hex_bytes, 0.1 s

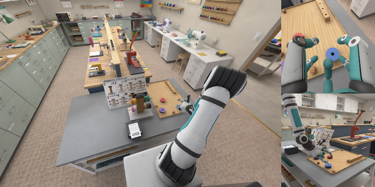R 394 762 596, 0 66 75, 50 65 -57, 61, tips 0 -53 147, 50 -17 147, 24 33 147, 13 -17 94, -39 -12 147. Base. Camera 844, 0 71 70, 100 0 0

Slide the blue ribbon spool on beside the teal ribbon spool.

8248288117EE8247D49DE800800800800800800800800800800800800800800800800800800
